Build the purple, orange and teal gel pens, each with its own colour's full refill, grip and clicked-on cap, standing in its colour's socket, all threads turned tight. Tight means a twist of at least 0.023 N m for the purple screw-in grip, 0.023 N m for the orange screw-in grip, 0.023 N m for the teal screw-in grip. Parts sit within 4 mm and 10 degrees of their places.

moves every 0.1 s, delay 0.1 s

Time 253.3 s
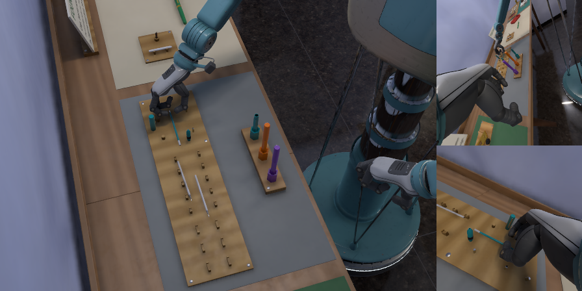C555 R472770461511593464404501472006t517532606i518562607m506544574e534687528 L582724375500600500578500438029t516483607i516423608m506456575e663645357

hold
hold
R499506500
R499512501
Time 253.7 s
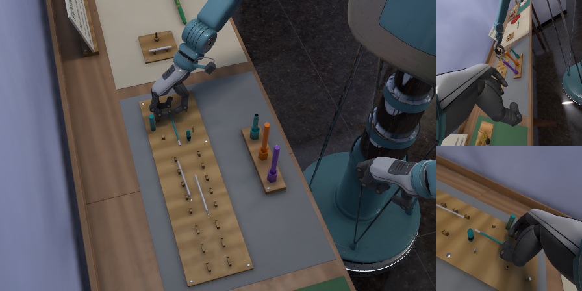C555 R472770461511593464404501472006t517532606i518562607m506544574e534687528 L582724375500600500578500438029t516483607i516423608m506456575e663645357

R499514501499500501500
R500514501
R500511500
R500508501
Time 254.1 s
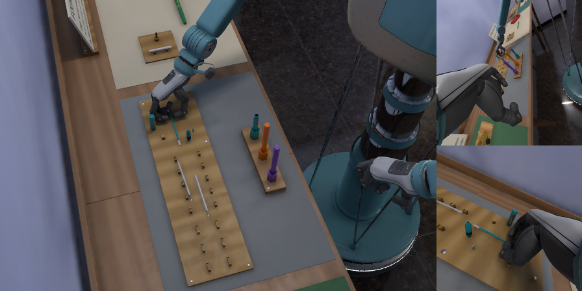C555 R471775461509592463404499472005t517532606i518560606m506544574e532688524 L582724375500600500578500438029t516483607i516423608m506456575e663645357

R501508501i499503502
R502508501i499504503
hold
Ri498506504
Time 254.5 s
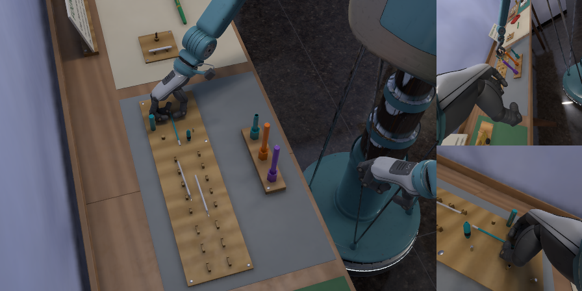C555 R470775461508592463404497472004t517532606i519558605m506544574e532688523 L582724375500600500578500438029t516483607i516423608m506456575e663645357

Rt500503500i499502504
Rt500505500i499499503
Ri500498502
R504508501502500497500t500504500i500497502
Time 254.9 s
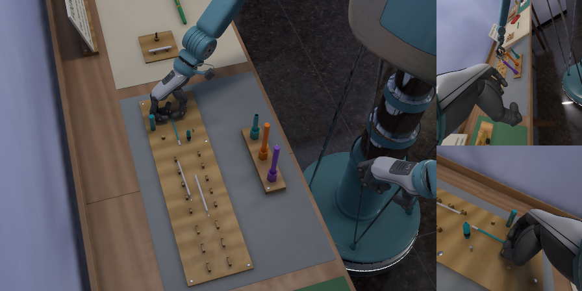C555 R470775461508592462404497472000t517535606i519557607m506544574e532688522 L582724375500600500578500438029t516483607i516423608m506456575e663645357

Ri500497502
Rt500502500i500497501
Rt500501501i500497500
R502505502i500498500
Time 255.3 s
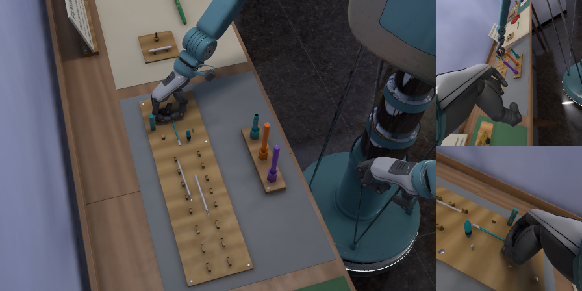C555 R471776461509593463404498472000t518540604i519553608m506544574e532688522 L582724375500600500578500438029t516483607i516423608m506456575e663645357

Rt499501502
Rt499501502
Rt499501502
Rt499502502
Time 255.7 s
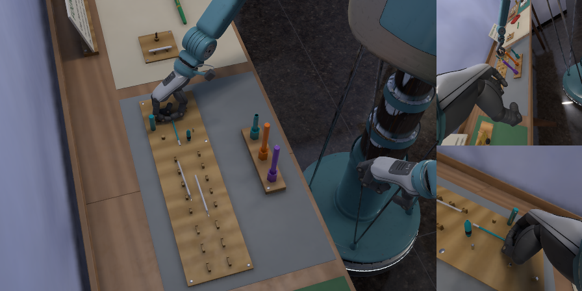C555 R471776461509593464404499472000t518541604i519552608m506544574e532688522 L582724375500600500578500438029t516483607i516423608m506456575e663645357

hold
hold
R502498501501501499500t499492502i499508499
R502492501502501499500t499488502i499511499
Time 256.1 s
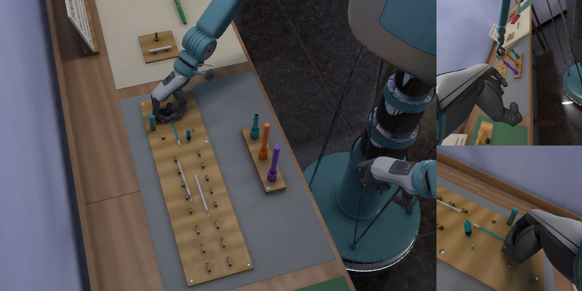C555 R471776461509593464404499472000t518542605i519553609m506544574e532688522 L582724375500600500578500438029t516483607i516423608m506456575e663645357

R501492502504504500500i499509499
R500495504507507501500t500495500i500504500
R500498505509509501500t501500500
R499499505509510501500t500501500i500499500
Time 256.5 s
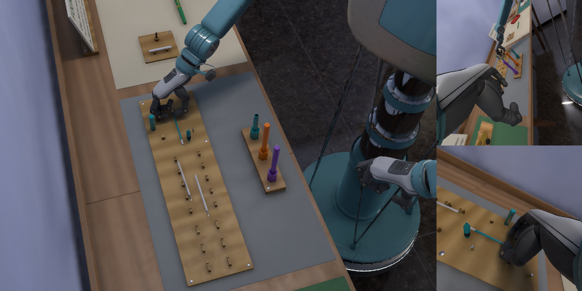C555 R471774462507595470402501479007t517531607i518562608m506544574e538691524 L582724375500600500578500438029t516483607i516423608m506456575e663645357

R499500505508509501500t500501500
R499500505508508502500 L500500500
hold
hold
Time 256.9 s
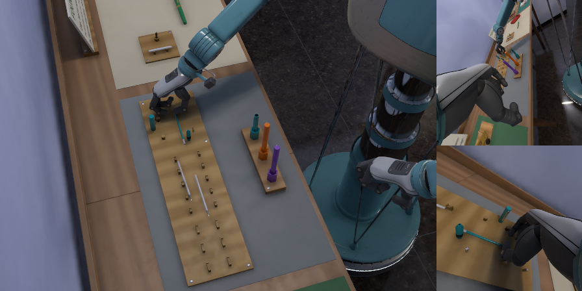C555 R471774465502598481400501492005t518532607i518562608m506544574e543695520 L582724375500600500578500438029t516483607i516423608m506456575e663645357

R500500500500500500500
hold
R501500499
R506500496500496500500
R511501493500493500500
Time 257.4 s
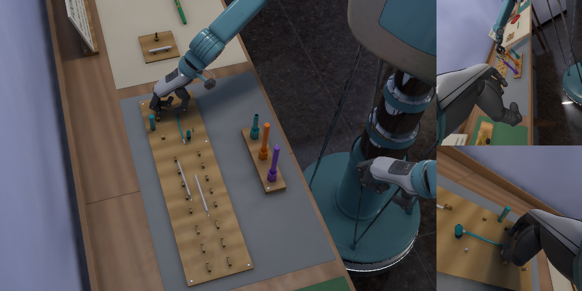C555 R471773465502598481400501492005t518532607i518562608m506544574e544696520 L582724375500600500578500438029t516483607i516423608m506456575e663645357

R510504495500494500500
R505506497500496500500
R502509498
R501510499
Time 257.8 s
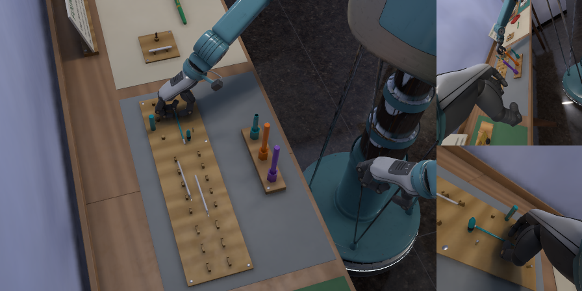C555 R474775463504598482401501484005t518532607i518562608m506544574e544696521 L582724375500600500578500438029t516483607i516423608m506456575e663645357

R501507500
hold
hold
hold
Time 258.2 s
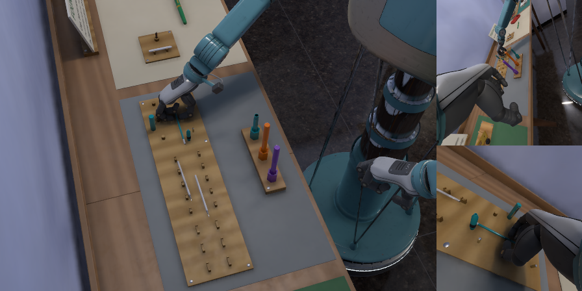C555 R474777462503598481401500484005t518533606i518562608m506544574e544696519 L582724375500600500578500438029t516483607i516423608m506456575e663645357

Rt500504500i500495500
hold
hold
Ri501495500
Rt500502500
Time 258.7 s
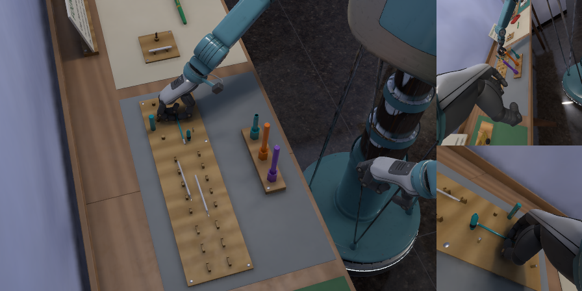C555 R474777462503598481401500484000t518536606i518557607m506544574e544696519 L582724375500600500578500438029t516483607i516423608m506456575e663645357

Ri501496500
Rt500502500i500496500
Rt500502501
Rt500499500i499500500
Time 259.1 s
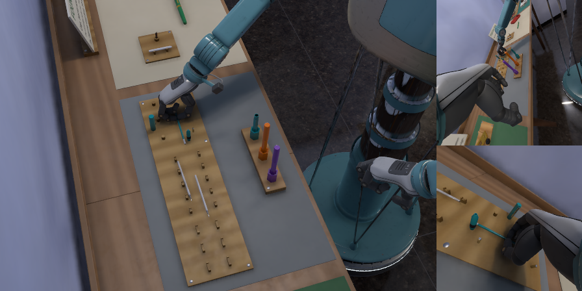C555 R474777462503598481401500484000t518537606i519553608m506544574e544696519 L582724375500600500578500438029t516483607i516423608m506456575e663645357

Rt500501499i500498499m500500498
Ri501498498m500500497
Rt500503499i500496499m500500497
Rm500500497
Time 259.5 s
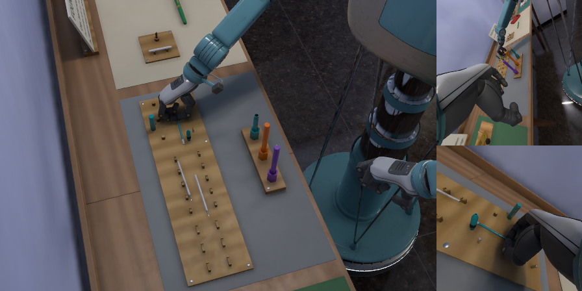C555 R474777462503598481401500484000t518537606i519553607m506544572e544696519 L582724375500600500578500438029t516483607i516423608m506456575e663645357

Ri500497499m500500497
Ri501497498m500500497
Rm500500497
hold
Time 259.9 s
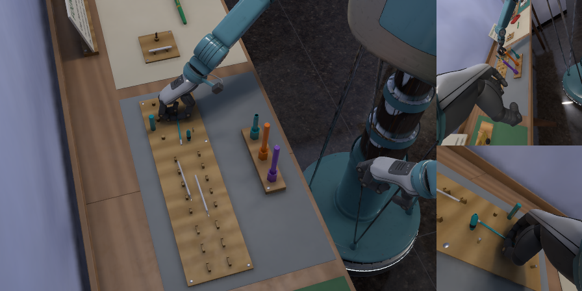C555 R474777462503598481401500484000t518538606i519552608m506544569e544696519 L582724375500600500578500438029t516483607i516423608m506456575e663645357

R501499501m500500497
R501495501
R499487500i500497499m500501498
R499478500t500501499i500498499
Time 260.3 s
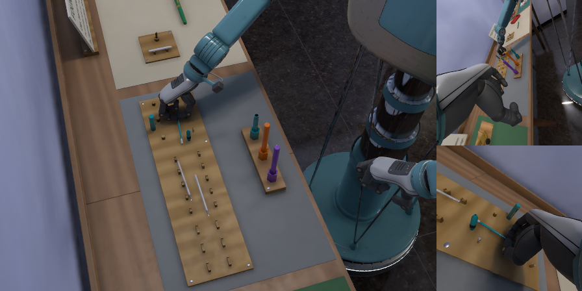C555 R475776462504598482401501484000t518538606i520552608m507544566e545696520 L582724375500600500578500438029t516483607i516423608m506456575e663645357

R500470500m500500501
R500465500m500499502
R501464499500499501500e496492518
R504467498502497504500e497493517
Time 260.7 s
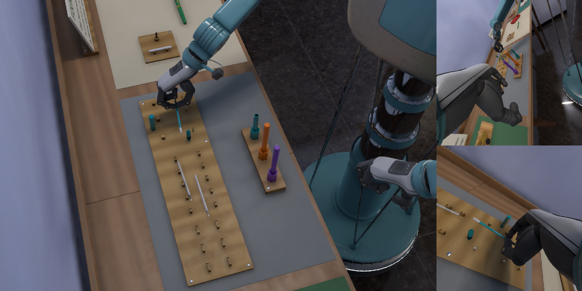C555 R474763462503598482401500484000t518537606i519552608m507544566e545694526 L582724375500600500578500438029t516483607i516423608m506456575e663645357

R510472495505492508500e503496514
R517476492509487514500e509499512
R522479490512483520500
R524481488513480522500
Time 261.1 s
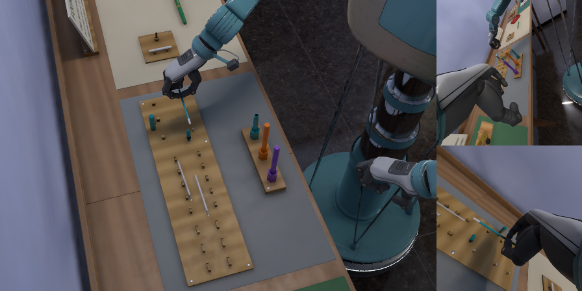C555 R479751460489599491406487470000t518537606i519552608m507544567e546692532 L582724375500600500578500438029t516483607i516423608m506456575e663645357

R525482488513479522500
R525482488513480522500
R525483489513480522500
R525483489513480522500
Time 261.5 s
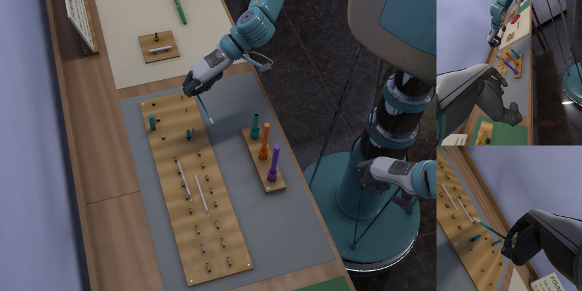C555 R489742456459591501427468439000t518537606i519552608m507544567e551693537 L582724375500600500578500438029t516483607i516423608m506456575e663645357

R525483490513480523500e503495511
R525483490513480523500e500494511
R524483490513480522500
R524483491514480522500
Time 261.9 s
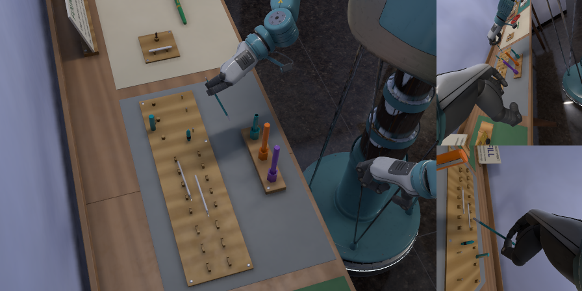C555 R498734451430572501461463416000t518537606i519552608m507544567e553691541 L582724375500600500578500438029t516483607i516423608m506456575e663645357

R523483491514480522500
R523484491513480522500
R523484492513479522500
R522484492513480522500
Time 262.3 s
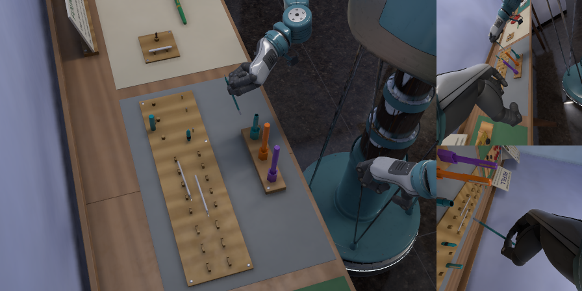C555 R508726447412546489499475403000t518537606i519552608m507544567e552688545 L582724375500600500578500438029t516483607i516423608m506456575e663645357

R521487493512482520500
R521495495510485517500
R520503498507489512500
R518510501504493507500
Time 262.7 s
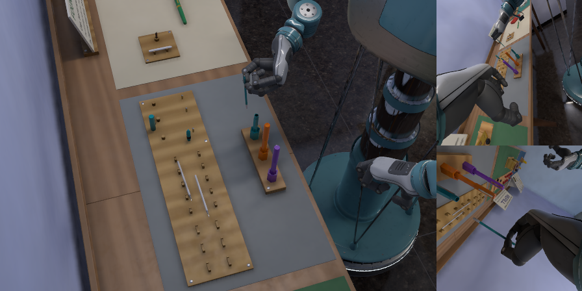C555 R517721444407524472528495404000t518537606i519552608m507544567e548684548 L582724375500600500578500438029t516483607i516423608m506456575e663645357

R516514502502496504500
R514517503
R510514503
R505507501500500500500
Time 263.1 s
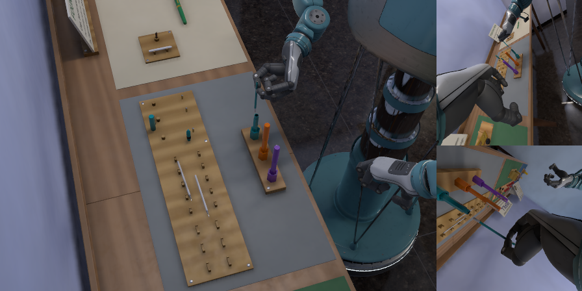C555 R523727445407520468533499405000t518537606i519552608m507544567e551685549 L582724375500600500578500438029t516483607i516423608m506456575e663645357

hold
hold
hold
R500500501499500501500
R501502501498500501500
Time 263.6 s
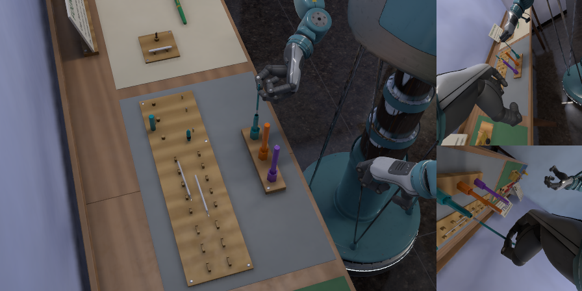C555 R524728445407520468533499405000t518537606i519552608m507544567e552686548 L582724375500600500578500438029t516483607i516423608m506456575e663645357

R501506500498500501500
R500508500
R499510500
R500513500
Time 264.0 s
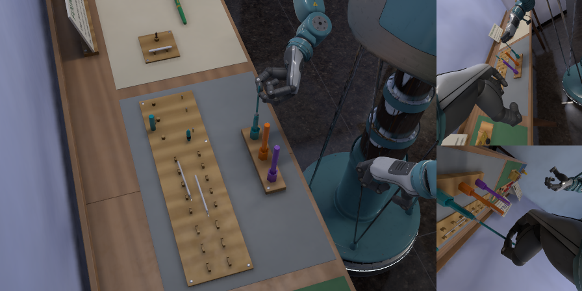C555 R524730445407518467533498406000t518537606i519552608m507544567e553687548 L582724375500600500578500438029t516483607i516423608m506456575e663645357

R500520500
R500527500
R500531500
R500530500
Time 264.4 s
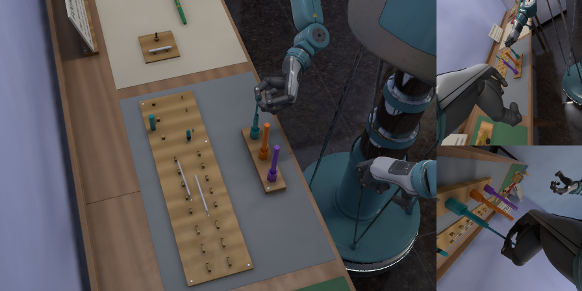C555 R524740445407518467533497406000t518537606i519552608m507544567e553689544 L582724375500600500578500438029t516483607i516423608m506456575e663645357

R500523500
R500516500t500502500i501497498m500500501
R500509500
R500503500
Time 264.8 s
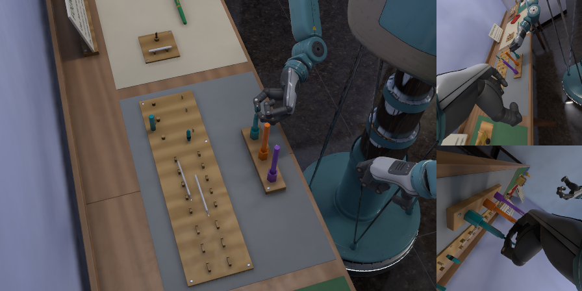C555 R524749445407518467533498406000t518537606i520552608m507544567e554692539 L582724375500600500578500438029t516483607i516423608m506456575e663645357

Ri500498499
hold
hold
hold
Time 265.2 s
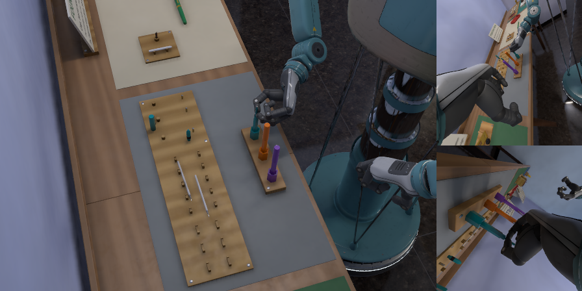C555 R524749445407518467533498406000t518537606i519552608m507544568e554693539 L582724375500600500578500438029t516483607i516423608m506456575e663645357

R500500501
hold
hold
hold
Rt500501500i500499499
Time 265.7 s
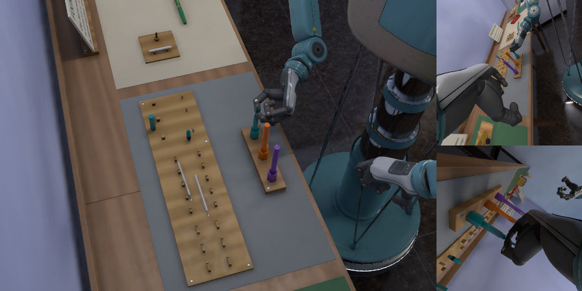C555 R524749445407518467533498406000t518537606i519552608m507544568e554693539 L582724375500600500578500438029t516483607i516423608m506456575e663645357

Rt500501500i500499500
Rt500499500i500501500
Rt500498500i500502500
Rt500497500i500503500
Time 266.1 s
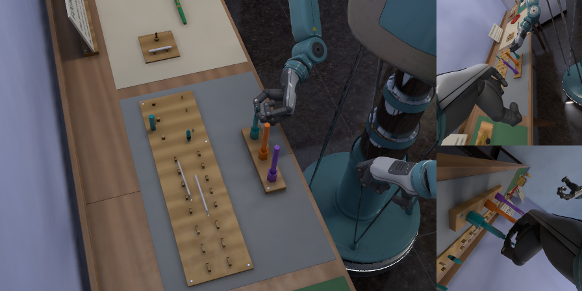C555 R524749445407518467533498406000t518537606i519553608m507544568e554693539 L582724375500600500578500438029t516483607i516423608m506456575e663645357

Rt500495500i499506500m500500501
Rt500494501i499508500m500500504
Rt500497500m500500505
hold
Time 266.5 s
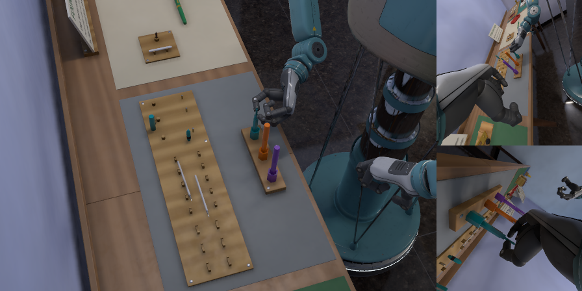C555 R524749445407518467533498406005t518532607i518560608m507543570e554693539 L582724375500600500578500438029t516483607i516423608m506456575e663645357

Rm500500503
hold
hold
R506498502
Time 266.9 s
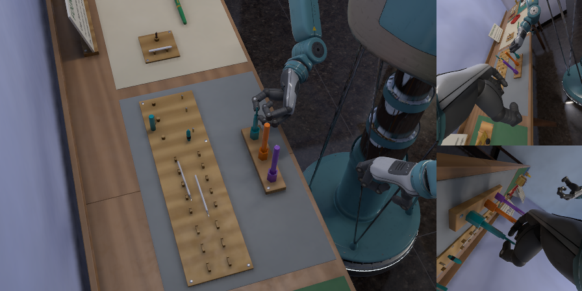C555 R524749445407518467533498406006t518532606i518562608m507543574e554693539 L582724375500600500578500438029t516483607i516423608m506456575e663645357

R517494506
R523490508500501497500
R520488507500503492500
R511487504500507484500
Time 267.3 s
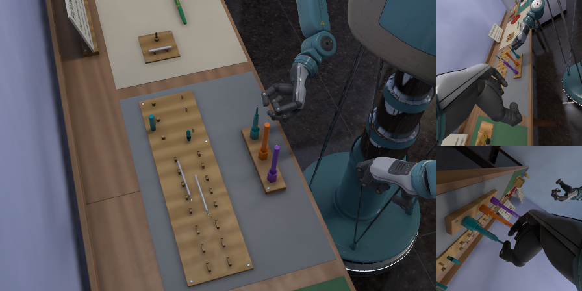C555 R531746448407521468532497405006t518532606i518562608m507543574e557692542 L582724375500600500578500438029t516483607i516423608m506456575e663645357

R501488500499511476500e507495510
R494488497499512471500e500496506
R491489496499512470500e492497502
R491489496499513469500e485497498
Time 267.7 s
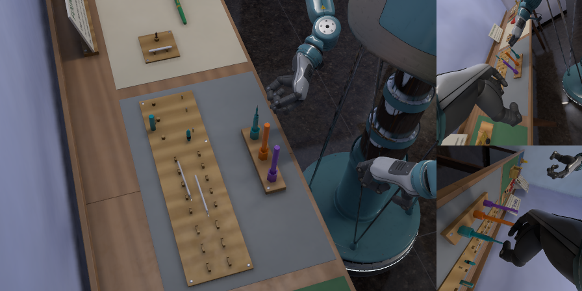C555 R531742448417553482514488402006t518532606i518562608m507543574e560690547 L582724375500600500578500438029t516483607i516423608m506456575e663645357

R491489496499513469500e478496495
R491490496499513468500
R490491497500513468500
R490492497500513468500
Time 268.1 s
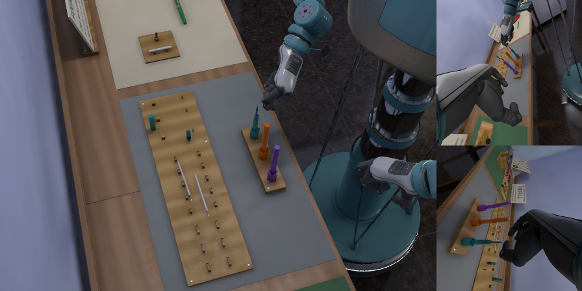C555 R528739447446584494488486402006t518532606i518562608m507543574e551688545 L582724375500600500578500438029t516483607i516423608m506456575e663645357

R490492497499513469500
R491494498499512471500
R492499498499510474500
R494506499500507481500
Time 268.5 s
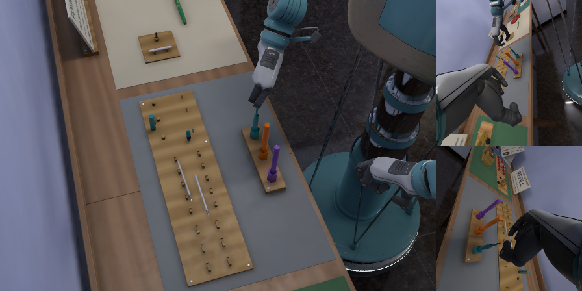C555 R525736446486599500466495406006t518532606i518562608m507543574e540684542 L582724375500600500578500438029t516483607i516423608m506456575e663645357

R496514499500504490500
R499518500500502496500
R501517500
R501515500
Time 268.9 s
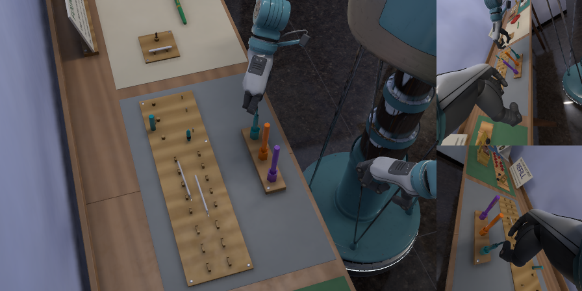C555 R525742446500600500461500408006t518532606i518562608m507543574e538684540 L582724375500600500578500438029t516483607i516423608m506456575e663645357

R500514500
R500510500
R500505500
hold
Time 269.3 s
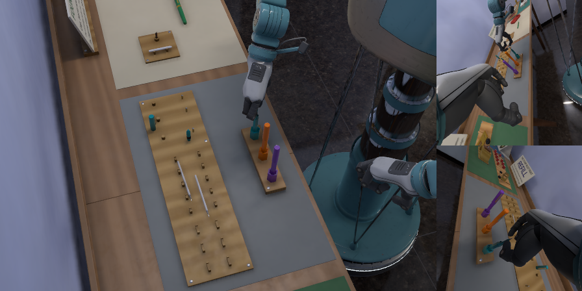C555 R525747446500600500461500408006t518532606i518562608m507543574e539685539 L582724375500600500578500438029t516483607i516423608m506456575e663645357

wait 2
R500499500t500505500i500495500
hold
Ri500495500
Ri501495500
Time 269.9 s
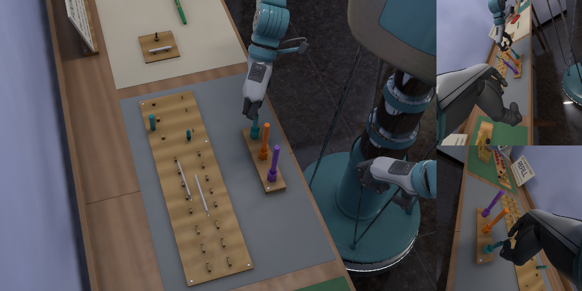C555 R525747446500600500461500408001t518535606i518559608m507543574e539685539 L582724375500600500578500438029t516483607i516423608m506456575e663645357

Ri501495500
Rt500501500i501495500
R500502501t500502500i500496499
R500505501t500501499i500497498
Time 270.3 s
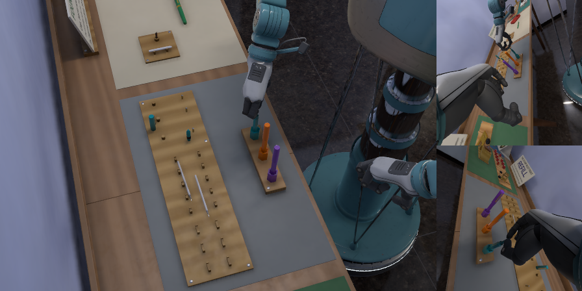C555 R525747446500600500461500408000t518537606i519554608m507543574e539685539 L582724375500600500578500438029t516483607i516423608m506456575e663645357

R500507500t501509494i502490493m500500498
R501507500t502516489i503484488m500500497
R501503501t503519488i504483487m500500497
R501497501i504482487m500500497
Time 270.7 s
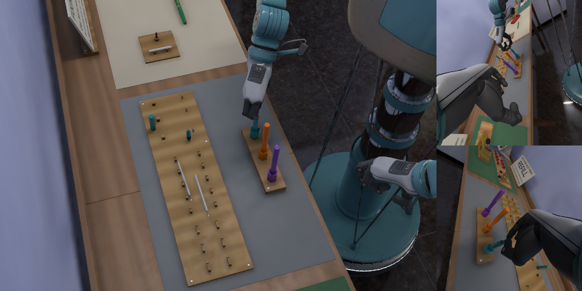C555 R525748446500600500461500408000t518537605i519553607m507543572e540686539 L582724375500600500578500438029t516483607i516423608m506456575e663645357

R500493500m500500497
R500491500t503517489i504483488m500500497
R500494500t502514492i503486491m500500497
Rt501510495i502490494m500500497
